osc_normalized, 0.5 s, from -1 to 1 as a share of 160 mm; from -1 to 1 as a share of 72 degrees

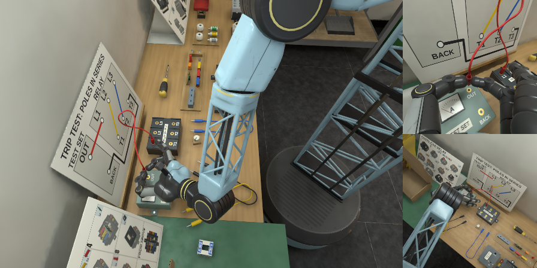R 726 -446 116, 17 -88 -43, -98 -19 0, 5, tips 0 -17 158, 30 93 177, 0 11 161, -30 94 177. Camera 845 -87 872, -38 -37 -85, -70 71 1

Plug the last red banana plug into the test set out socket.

[-0.011, -0.010, -0.111, 0.075, 0.011, 0.006, 1.00, 0.000, 0.006, 0.000, 0.000, 0.000, 0.000, 0.000, -0.013, -0.006, 0.000, 0.000, 0.000]
